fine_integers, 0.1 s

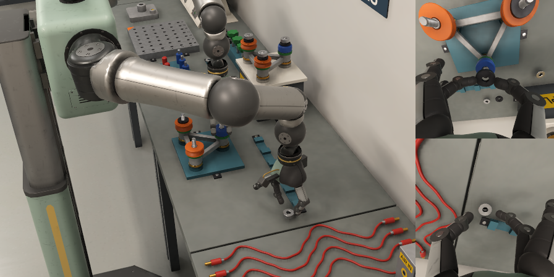R 502 -324 46, 1 0 -100, -39 92 0, 41, tips 0 -31 145, 23 103 129, 0 29 146, -23 102 129. L 419 30 130, 0 -1 -100, 25 97 0, 29, tips 0 25 129, 23 -79 145, 0 -21 131, -23 -78 144. Base. Camera 45 -1434 1067, 18 81 -56, 96 -26 -6
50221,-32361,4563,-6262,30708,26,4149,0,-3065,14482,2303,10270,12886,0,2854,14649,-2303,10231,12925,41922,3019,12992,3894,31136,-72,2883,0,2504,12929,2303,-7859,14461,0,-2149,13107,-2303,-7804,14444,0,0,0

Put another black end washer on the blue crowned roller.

50205,-32163,4649,-6231,30703,14,4232,0,-3137,14512,2303,10279,12877,0,2866,14624,-2303,10307,12947,41985,3147,12926,3895,31134,-73,1410,0,1770,12607,2303,-7900,14436,0,-895,12543,-2303,-7844,14432,1,-13,-3
